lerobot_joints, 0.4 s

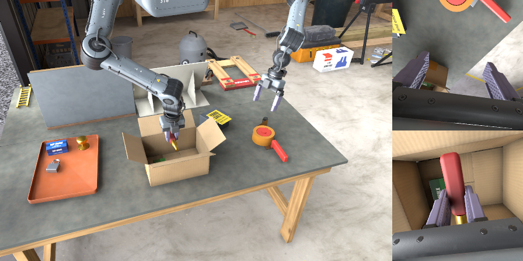R joints 56 31 -97 87 -69 -17 149, 350 -162 168, -21 2 -98, 10 100 0, 27. L joints 59 59 -88 105 -57 -12 51, 414 260 268, 6 -25 -97, 97 23 0, 94. Torso joints 683. Base. Camera 1311 -503 999, -71 34 -62, 42 91 1
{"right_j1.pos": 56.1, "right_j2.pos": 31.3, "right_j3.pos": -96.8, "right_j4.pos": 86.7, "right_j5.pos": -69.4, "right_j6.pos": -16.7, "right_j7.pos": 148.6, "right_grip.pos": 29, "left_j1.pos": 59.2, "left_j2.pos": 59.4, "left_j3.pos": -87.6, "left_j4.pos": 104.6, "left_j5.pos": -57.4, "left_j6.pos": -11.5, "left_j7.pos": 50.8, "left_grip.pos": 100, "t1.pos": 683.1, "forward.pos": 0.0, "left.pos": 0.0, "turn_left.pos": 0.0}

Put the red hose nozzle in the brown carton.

{"right_j1.pos": 47.9, "right_j2.pos": 21.7, "right_j3.pos": -99.2, "right_j4.pos": 64.4, "right_j5.pos": -57.8, "right_j6.pos": -15.4, "right_j7.pos": 137.0, "right_grip.pos": 9, "left_j1.pos": 59.2, "left_j2.pos": 59.5, "left_j3.pos": -87.6, "left_j4.pos": 104.6, "left_j5.pos": -57.3, "left_j6.pos": -11.5, "left_j7.pos": 50.7, "left_grip.pos": 100, "t1.pos": 683.2, "forward.pos": 0.0, "left.pos": 0.1, "turn_left.pos": 0.0}
